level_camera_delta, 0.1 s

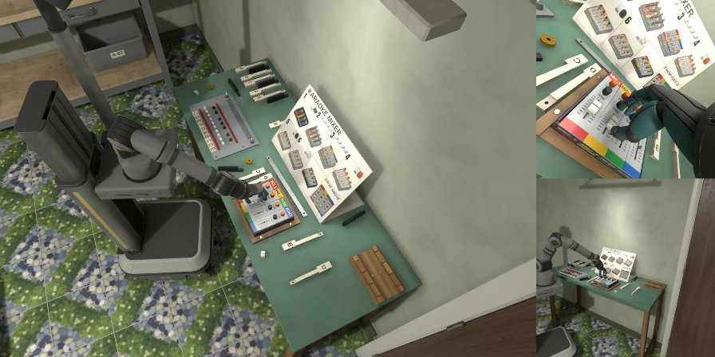R -36 1168 610, -2 100 -4, 92 3 39, 29, tips 12 19 104, 20 60 105, 5 61 105. Base. Camera 1247, 1 86 51, 100 -1 0

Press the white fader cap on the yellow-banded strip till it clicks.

R504499501503499494499t500500500i500500500m500499500
